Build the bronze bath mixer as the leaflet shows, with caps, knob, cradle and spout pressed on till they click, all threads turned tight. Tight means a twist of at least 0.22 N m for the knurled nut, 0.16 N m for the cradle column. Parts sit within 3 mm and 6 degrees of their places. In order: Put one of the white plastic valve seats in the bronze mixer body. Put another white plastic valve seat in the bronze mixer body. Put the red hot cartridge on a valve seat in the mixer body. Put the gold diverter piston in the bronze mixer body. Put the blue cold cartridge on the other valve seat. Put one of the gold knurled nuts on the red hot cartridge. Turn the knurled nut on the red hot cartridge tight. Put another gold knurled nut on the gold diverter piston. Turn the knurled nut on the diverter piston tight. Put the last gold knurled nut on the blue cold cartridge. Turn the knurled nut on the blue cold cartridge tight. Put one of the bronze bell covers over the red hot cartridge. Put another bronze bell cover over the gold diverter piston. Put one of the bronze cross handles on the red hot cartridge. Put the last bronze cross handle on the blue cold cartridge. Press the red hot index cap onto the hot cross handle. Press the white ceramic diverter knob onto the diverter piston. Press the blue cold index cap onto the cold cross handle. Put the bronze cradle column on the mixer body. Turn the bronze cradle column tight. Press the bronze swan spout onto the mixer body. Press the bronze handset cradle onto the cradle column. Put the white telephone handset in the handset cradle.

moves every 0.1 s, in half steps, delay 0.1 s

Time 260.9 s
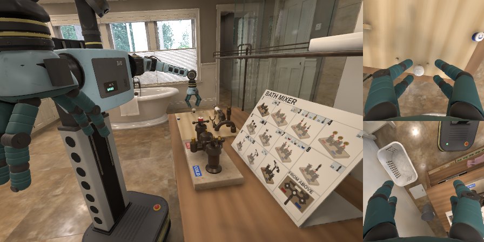C521 R453529304500600500530500596112t519434631i519566631m481566631r481434631e384507304 L518584553500600499405499470041t519529631i519472631m481471631r481529631e445505551

L499510551502498499500
L500504523
hold
hold
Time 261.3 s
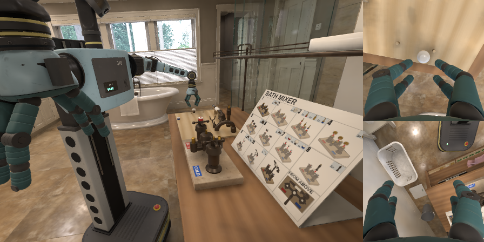C521 R453528304500600500530500596112t519434631i519566631m481566631r481434631e384506304 L518586560500600500405500469041t519529631i519472631m481471631r481529631e446506551

hold
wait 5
L499498498
hold
hold
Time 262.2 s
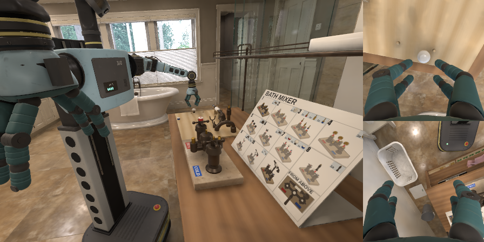C521 R453528304500600500530500596112t519434631i519566631m481566631r481434631e384506304 L518586560500600500405500469041t519529631i519472631m481471631r481529631e446506551

hold
L496508499
L496518499
L496530499
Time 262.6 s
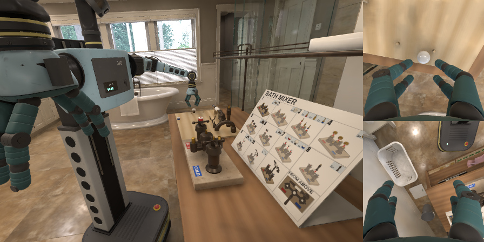C521 R453528304500600500530500596112t519434631i519566631m481566631r481434631e384506304 L518587559500600500405500469041t519529631i519472631m481471631r481529631e446506551

L498538501
L498538499
L498530499
L498518499
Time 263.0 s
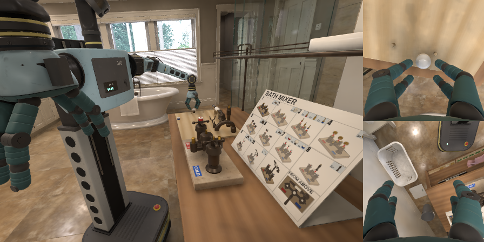C521 R453528304500600500530500596112t519434631i519566631m481566631r481434631e384506304 L517593559500600500405500469041t519529631i519472631m481471631r481529631e448506551

hold
hold
Lt500494500i500505500m500506500r500494500
Lt500488500i500511500m500512500r500488500
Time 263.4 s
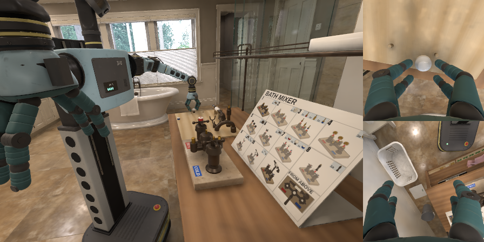C521 R453528304500600500530500596112t519434631i519566631m481566631r481434631e384506304 L518594559500600500405500469040t519528631i519472631m481472631r481528631e449506551

Li500511500m500512500r500488500
Lt500490500i500511500m500511500r500489500
Lt500499499i500504499m500503499r500497499
Lt500494497i500512496m500508496r500492496
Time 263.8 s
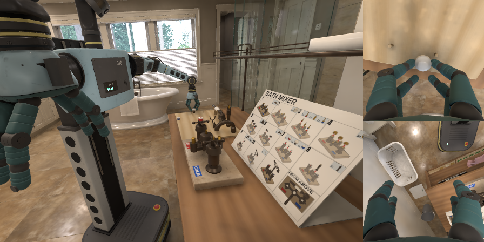C521 R453528304500600500530500596112t519434631i519566631m481566631r481434631e384506304 L518594559500600500405500469026t519520632i519478632m481484631r481516631e449506551

Lt500489495i500519492m500513493r500487493
Lr500487494
Lt500486495i500520492m500511495r500488495
Lm500506498r500494498
